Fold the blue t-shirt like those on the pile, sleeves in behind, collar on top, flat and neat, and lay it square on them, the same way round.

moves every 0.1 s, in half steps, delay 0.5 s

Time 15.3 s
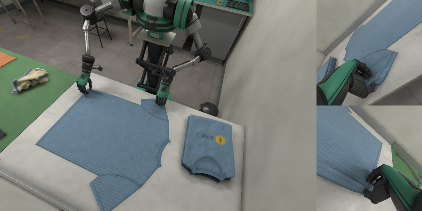C555 R388710427500600498462498408024t515528624i521566625m504568625r488567622l472569610e388626528 L517711411499600499538501593025t515472623i521432625m504432625r488433622l472431610e594661486

Ri501499500m500499500 Lt501494500i500502500m500501500r500505500l500505500
Rt500504500i500498500m500499500r500495500l500496500 Lt501487497i500506498m500503499r500505500
Rt500510499i500494499m500498500r500495500l500495500 Lt502482496i500508498m500505499r500504500l500505500
Rt501517496i500491498m500496499 Lt501490498i500505499m500503500r500503500
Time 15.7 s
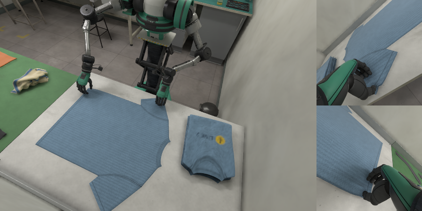C555 R389710427500600498462498408034t515522624i521572626m504571625r488572622l472574610e388626528 L517711412499600499538501593034t515477624i521429625m504428625r488428622l472426610e594661486

R499508502t501515496i500492498m500496499r500497500l500497500 Lt500499500i500502500l500502500
Rt501508498r500498500l500497500 Lr500503500l500503500
Rt500500501i500498500r500498500 Lt499504502i500500501m500500501
R500508503t500497502i500500501m500499501r500498500 Lt499504502i500499501
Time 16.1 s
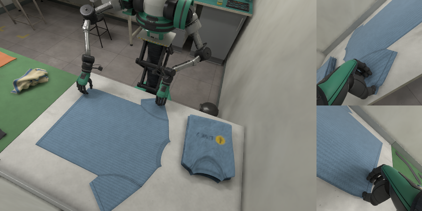C555 R388710427500600498462498408031t515525624i521570625m504571625r488568622l472570610e388626528 L517711411499600499538501593020t516467622i521433624m504431624r488433622l472431610e594661486

Rt499495502r500498500l501498500 L502508501t500504501r500501500
Rr500498500 Lt500502500i500500501m500501500r500502500l501502500
Rm500499501r500497500l500497500
Rt500497501r500498500 Lt500502501
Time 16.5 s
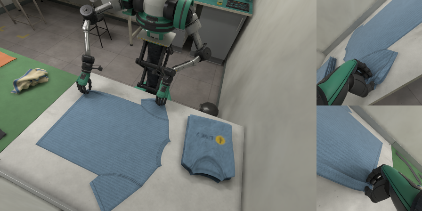C555 R388710427500600498462498408013t516537622i521564624m504567624r488564622l472566610e388626528 L516711411499600499538501593017t516466623i521435624m504432624r488436622l472434610e594661486

Rt500497501i500501501r499500500l500500499 Li500499500r500499500l500499500
Rt500495501r500505500l500505500 Lt500502501i501500500m500501501r500496500l500496500
Rl500505500 L502508501t500499500i500502500r500501500l500501500
Rt499495501 Lt500495499i500505499m500501500r500503500
Rt499496501i500502501r500501500 Lt500493498i500506499m500501499r500504500l500504500
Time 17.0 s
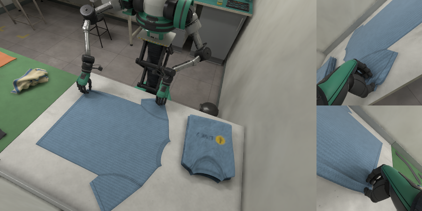C555 R388710427500600498462498408016t515533623i521564625m504565625r488561622l472563610e388626528 L516711411499600499538502593020t515469624i521435625m504433625r488438622l473436610e594661486

R500508503t499499501i500500501m500498501r500498500l500498500
Rt500505499i500498500m500499500r500494500l500494500 Lt501492498i500505499m500502500r500501500
Rt501513497i500494498m500497499r500494500 Lt501493498i500505499m500502500
Rt501516495i500492497m500496498r500495500l500495500 L500508503r500501500l500501500
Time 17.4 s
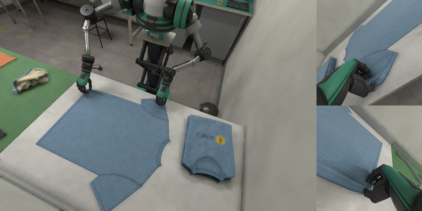C555 R388710427500600498462498408019t515530624i521564625m504565625r488565622l472567609e388626528 L516711411499600499538501593017t515468624i521436625m504435625r488438622l473436610e594661485

Rt501512496 Lt500496499i500504499m500502500r500502500l500502500
Rt501511496i500493498m500496499 Lt500495499i499504499m500502500
Rt501511496i500493498 Lt500493498i499505499m500502500
R499508502t503520490i499487495m500494498r500499500 L502508501t501486494i499510497m500504499r500502500l500502500
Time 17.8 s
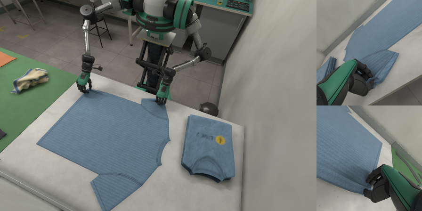C555 R388710427500600498462498408013t515534623i521561625m504564625r488561622l472563609e388626528 L517711411499600499538501593005t516459621i521442624m504437624r488440622l473438610e594661486

Rt503521490i499486495m500494498r500498500l500498500 Lt502484493i500512496m500505499
Rt503521489m500494498 Lt503480490i500514494m500506498r500502500l500502500
Ri499485494r500498500 Lt503478489i499515494
Rt503521489i499484494m500494499r500498500l501498500 Lt503477488i499517493m500506498r500502500l500502500
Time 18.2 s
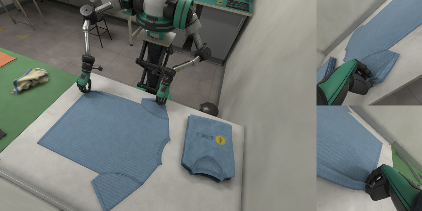C555 R388710427500600498462498408000t516544621i521558624m504559623r488558622l472560609e388626528 L516711411499600499538501593001t516457621i520442624m504439624r488442622l473440610e594661486

Rt503521489m500494498 Lt503476488
Ri499483494r500498500l500498500 Lt503476487m500506498
Rt503522488i499482493m501494497r500498500l500498500 Lt503476487i497518493r500501500l500501500
Rm501494498 Lt503476487m500506498r500501500l500501500
hold
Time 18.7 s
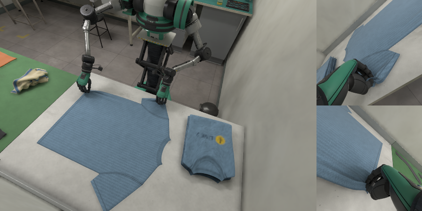C555 R388710427500600498462498408000t516546620i521558624m504557623r488556622l472558609e388626528 L517711411499600499538501593000t516456621i521443625m504442624r488444622l472442610e594661486

Rt504522488r500499500l500499500 Lt503475487i496518493r500502500l500502500
Li496519492m501506497
Rt503523488i498482492m500493497r500499500l500499500
R500508500 L502508501t506474486
Lt507474486
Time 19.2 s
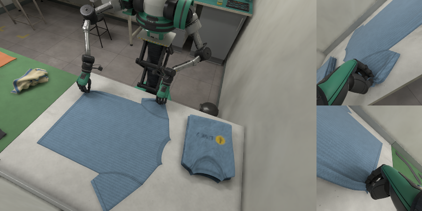C555 R388710427500600498462498408000t516547620i522557625m504555624r488553622l473555609e388626528 L517711411499600499538501593000t516456621i523443625m504444624r488446622l472445610e594661486

Ri501481492r500499500
Rl500499500
Li503520492
Rm501493497
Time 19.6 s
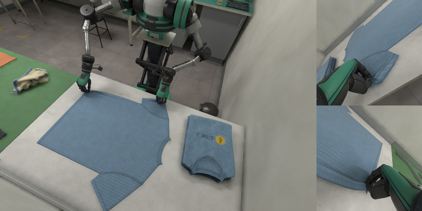C555 R389710427500600498462498408000t514547620i519557625m504555624r488552622l472554609e388626528 L516711412499600499538501592000t512456621i516443625m504443624r488448622l472446610e594661486

Rt503521488i494484493r500499500l500499500
Rm501492496
Ri496484493
hold
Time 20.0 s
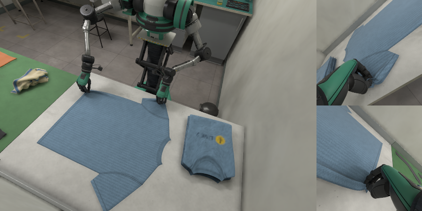C555 R388710427500600498462498408000t516549620i525554624m504555624r488552622l472554609e388626528 L516711411499600499538501593000t512456621i517443625m504443624r488448622l472446610e594661486

hold
hold
R498504503m501491496 L502504501
R499498504 L503498502
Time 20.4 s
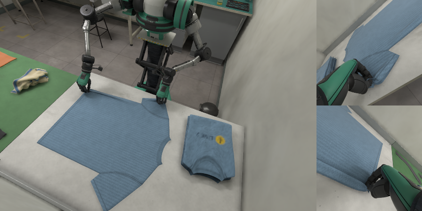C555 R389710427500600498462498408000t514550620i518554624m504556624r488551622l472553609e388626528 L516711411499600499538501593000t512456621i517443625m504443624r488448622l472446610e594661486

R500494507 L503494502
R501492508 L504488505
R503490512 L504486511
R504490515 L505486514
R507490518 L506490515
R510492517 L507492518
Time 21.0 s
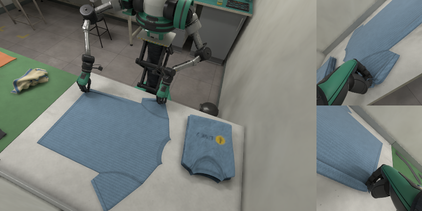C555 R389709428500600499462499408000t512551619i518554625m503557625r488551622l472553609e388626529 L517710412500600500538501593000t512456621i517443625m504443624r488448622l472446610e595661486

R508494519503500500500 L508494519
R507496520 L510494520
R509496522 L510496523501500498500
R509498522 L509496522
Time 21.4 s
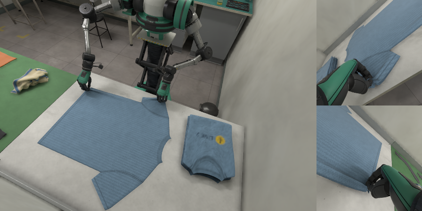C555 R390707431500600499462499408000t512551619i518554625m503557625r488551622l472553609e386624531 L518708414500600499538501592000t512456621i517443625m504443624r488448622l472446610e597659487

R509498522 L508496523
R508498523 L510496523
R509498524 L511498526
R509498524 L509498524
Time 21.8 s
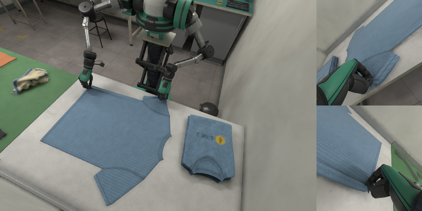C555 R391706435500600500462499408000t512551619i518554625m503557625r488551622l472553609e384624535 L520707419500600500538500593000t512456621i517443625m504443624r488448622l472446610e600658489

R510498523 L509498524
R509500524 L510500523
R509500524 L510500523501500498500
R509498524 L509498524
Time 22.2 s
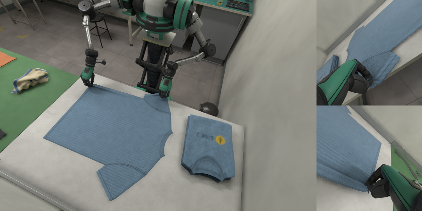C555 R394706440500600500462499407000t512551619i518554625m503557625r488551622l472553609e383623539 L522706424500600500538500593000t512456621i517443625m504443624r488448622l472446610e604656491

R509498522 L509500524
R509500522 L510500523
R509500522503498500500 L509500522
R509500522 L509498522
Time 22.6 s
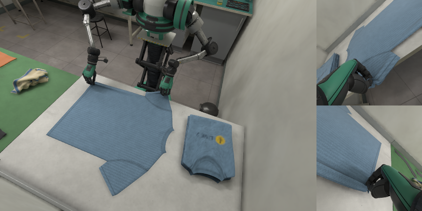C555 R396706445500600500462500408000t512551619i518554625m503557625r488551622l472553609e382623543 L524706429500600500538500592000t512456621i517443625m504443624r488448622l472446610e607654494

R507498520 L509500522
R507500520i502482492 L508500519e514482505
R508500519 L508500519
R507500518 L507498518
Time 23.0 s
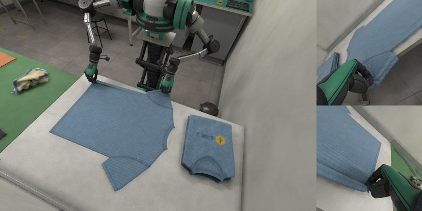C555 R397706449500600500462500407000t512551619i518554625m503557625r488551622l472553609e381622546 L525706433500600500538500592000t512456621i517443625m504443624r488448622l472446610e610651496

R506500515 L506500515
R506498515 L506500515
R505498514 L506500515
R504500511 L506500512
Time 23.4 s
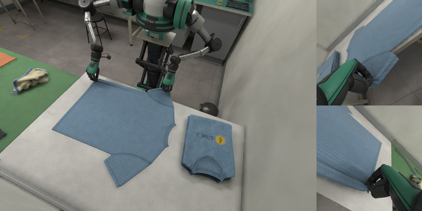C555 R399705453500600501463500407000t512551619i518554625m503557625r488551622l472553609e381621550 L527706438500600500538499592000t512456621i517443625m504443624r488448622l472446610e613648498

R502500507
hold
L500498500
hold
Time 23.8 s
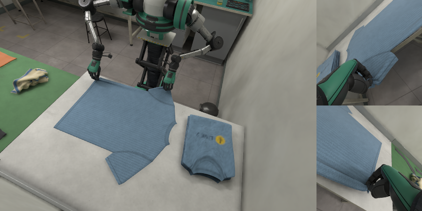C555 R400705457500600501463501407000t512551619i518554625m503557625r488551622l472553609e380621552 L529706441500600500538499592000t512456621i517443625m504443624r488448622l472446610e615646500

hold
hold
hold
hold
hold
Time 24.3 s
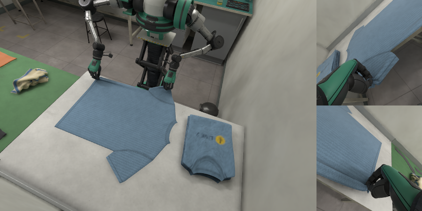C555 R400705457500600501463501407000t512551619i518554625m503557625r488551622l472553609e380621553 L529706442501600501538499592000t512456621i517443625m504443624r488448622l472446610e615645500

R500496500500502500500 L498490499
R500492497 L500478497
R500490497501502498500 L498470496
R498490496 L498466493501500498500
R498488496501500498500 L496464492503500500500
R496488495 L496462489503500500500
R496488495503500500500 L495460486
R498488493 L494460485503500500500
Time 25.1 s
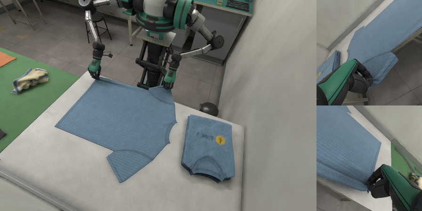C555 R400705457500600501462501408000t512551619i518554625m503557625r488551622l472553609e380621552 L529703441501600501538499592000t512456621i517443625m504443624r488448622l472446610e616644499

R499486492503500500500 L493458482504500498500
R496486492504500498500 L491456478
R496486492 L490456477503500500500
R496488489503500500500 L489458474503500500500
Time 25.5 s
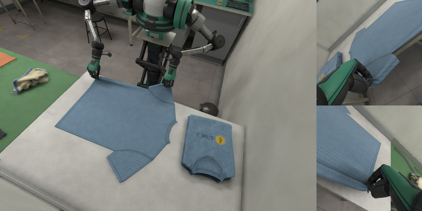C555 R400702456501600502462502408000t512551619i518554625m503557625r488551622l472553609e380620552 L528695439501600502538498592000t512456621i517443625m504443624r488448622l472446610e615643495

R496488489503500500500 L488458469503500500500
R494486488 L486460465503500500500
R495486486503500500500 L485462464504500498500
R494488485504500498500 L483462462
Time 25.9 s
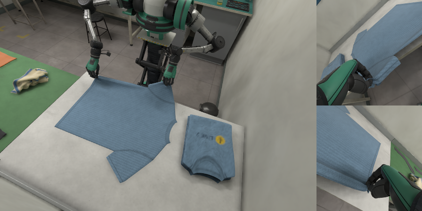C555 R399699454502600504462505408000t512551619i518554625m503557625r488551622l472553609e380619551 L526685434502600504538496592000t512456621i517443625m504443624r488448622l472446610e612644490

R494490485 L483464460503500500500
R494492485503500500500 L482468457503500500500
R494492485503500500500 L484470455503500500500
R495492484504500498500 L482474454503500500500
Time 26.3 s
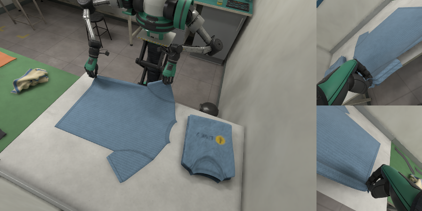C555 R398697452502600506462506408000t512551619i518554625m503557625r488551622l472553609e380618549 L524678428503600506538494592000t512456621i517443625m504443624r488448622l472446610e606646482

R492494484 L480476453503502500500
R492494484503500500500 L480480453
R494496485503500500500e503492482 L480484453501500498500
R495496484 L480488453501500498500
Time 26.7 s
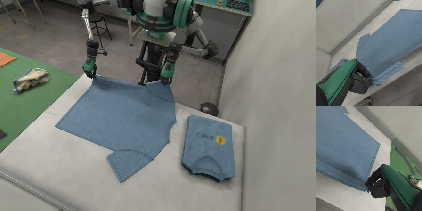C555 R397695449503600509462509408000t512551619i518554625m503557625r488551622l472553609e381618546 L519670418504600509537491592000t512456621i517443625m504443624r488448622l472446610e598648474

R494498485501500498500 L480492453503500500500
R494498485504500498500 L480494453
R494498485 L482496454501500498500
R494500485503500500500 L482500457501500498500
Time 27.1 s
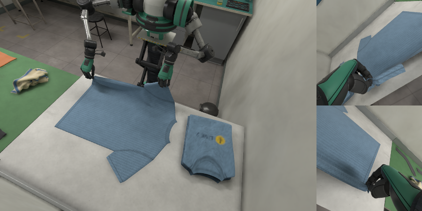C555 R396694446504599511462512408000t512551619i518554625m503557625r488551622l472553609e381617542 L516666409504599510538489592000t512456621i517443625m504443624r488448622l472446610e589648466

R494502485 L483502460
R495502486501500498500 L484504461500500500500
R496502489501500498500 L485506464501500498500
R496502489503500500500 L485506464503500500500
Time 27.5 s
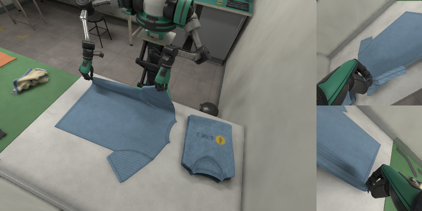C555 R394693443505599513462514409000t512551619i518554625m503557625r488551622l472553609e382617539 L512665399505599513538486592000t512456621i517443625m504443624r488448622l472446610e581647460

R496502489 L487508468
R496502489 L489508472
R496502492501500498500 L489508474500500500500
R496502495 L491508478
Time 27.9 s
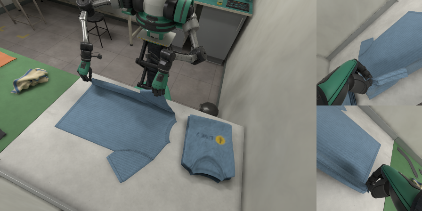C555 R393694440506599514462516409000t512551619i518554625m503557625r488551622l472553609e383618536 L508666391506599514538485591000t512456621i517443625m504443624r488448622l472446610e573645457

hold
hold
hold
hold
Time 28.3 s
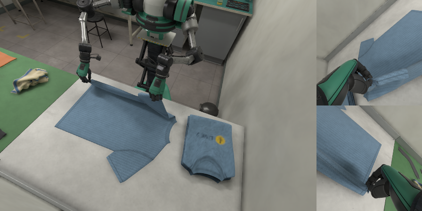C555 R392695437507599516462517409000t512551619i518554625m503557625r488551622l472553609e384618533 L505668384506599516538483591000t512456621i517443625m504443624r488448622l472446610e568643454

R500500500
hold
hold
R502498504 L502500501 B501500500
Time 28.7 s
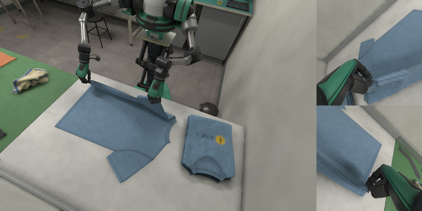C555 R392695437507598516463517409000t512551619i518554625m503557625r488551622l472553609e384618533 L504669382507599516538483591000t512456621i517443625m504443624r488448622l472446610e567643454

R502498507 L504498505 B503500500
R503500510 L503498510 B505500500
R504502511 L504500511 B506500500
R505500514 L505500514 B508500500
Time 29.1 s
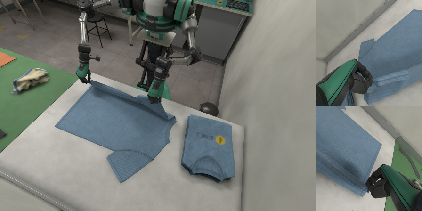C555 R392695437507598516463517409000t512551619i518554625m503557625r488551622l472553609e384618533 L504669382507599516538483591000t512456621i517443625m504443624r488448622l472446610e567643454

R507498518 L505500516 B509500500
R507500520 L507500518 B510500500
R508500523 L510500520501500498500 B511500500
R508500523 L509498524 B513500500
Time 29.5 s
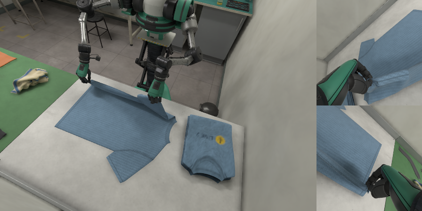C555 R392695437507598516462517409000t512551619i518554625m503557625r488551622l472553609e383618533 L504669382507599515538483591000t512456621i517443625m504443624r488448622l472446610e568644453

R509500524 L508500526 B514500500
R511500526 L511500526 B515500500
R511500528 L512500527 B515500500
R512500531 L511498528 B516500500
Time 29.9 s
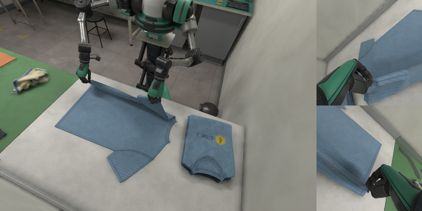C555 R392695437507599516462517409000t512551619i518554625m503557625r488551622l472553609e380618532 L504669382507599516538483591000t512456621i517443625m504443624r488448622l472446610e569645450

R513500532 L512500531 B516500500
R512498531 L512500531 B517500500
R512500531 L513500532 B517500500
R512498531 L512498531 B517500500
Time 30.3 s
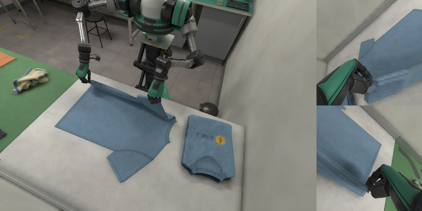C555 R392695437507599516462517409000t512551619i518554625m503557625r488551622l472553609e377617531 L504669382507599516538483591000t512456621i517443625m504443624r488448622l472446610e571647447

R513500532 L513498530 B517500500
R513498532 L513500532 B517500500
R512500531 L512500531 B517500500
R510500530 L511500528 B516500500
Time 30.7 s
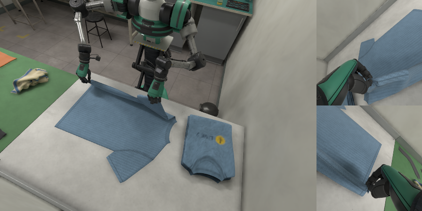C555 R392695437507599516462517409000t512551619i518554625m503557625r488551622l472553609e373617530 L504669382507599516538483591000t512456621i517443625m504443624r488448622l472446610e573648444

R511500528 L511500528e524496511 B515500500
R511500528 L511500528 B515500500
R511498528 L510498527 B514500500
R509498524 L509498522 B513500500
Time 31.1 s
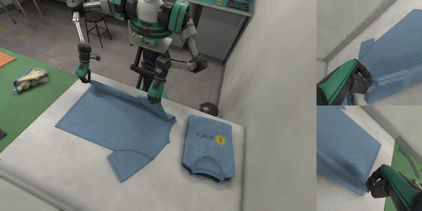C555 R392695437507599516462517409000t512551619i518554625m503557625r488551622l472553609e370616529 L504668382507599516538483591000t512456621i517443625m504443624r488448622l472446610e575649440

R509500522 L509500522 B512500500
R508500519 L508498519 B511500500
R507500518 L507500518 B509500500
R505498516 L506498515 B508500500
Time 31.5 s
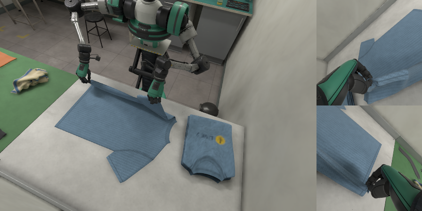C555 R392695437507599516462517409000t512551619i518554625m503557625r488551622l472553609e367616528 L504669382507598516538483591000t512456621i517443625m504443624r488448622l472446610e577648437

R505498514 L505498514 B506501500
R506500509 L503498510 B505501501
R505500506 L502500507 B504500500
L503500502
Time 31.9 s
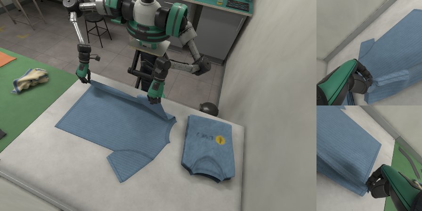C555 R392695437507599516463517409000t512551619i518554625m503557625r488551622l472553609e365615527 L504669381507598516538482591000t512456621i517443625m504443624r488448622l472446610e579648434

R498500503
R498498503500502500500 L500498503
hold
hold
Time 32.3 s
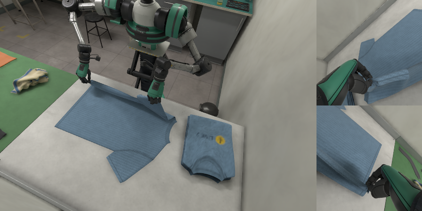C555 R392695437507598516463517409000t512551619i518554625m503557625r488551622l472553609e365615526 L504669381507598516538482591000t512456621i517443625m504443624r488448622l472446610e579648433

hold
hold
R500500500
hold
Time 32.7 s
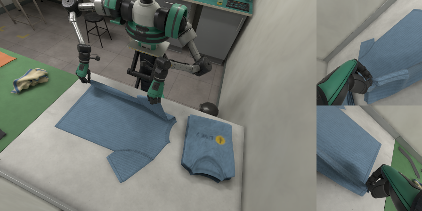C555 R392695437507598516462517409000t512551619i518554625m503557625r488551622l472553609e364615526 L504668382507598516538482591000t512456621i517443625m504443624r488448622l472446610e579648433

hold
hold
hold
hold
